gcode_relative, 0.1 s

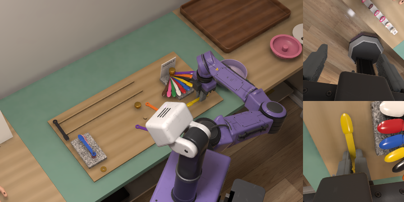R 163 -644 20, 0 0 -100, 84 -54 0, 11. L 520 266 326, 0 0 -100, 0 -100 0, 94. Base. Camera -48 624 1655, 19 -57 -80, -93 -37 4

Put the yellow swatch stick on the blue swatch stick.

T1 G91 G1 X0.2 Y0.9 Z0.8 A0.0 B0.0 C0.0 S0.0
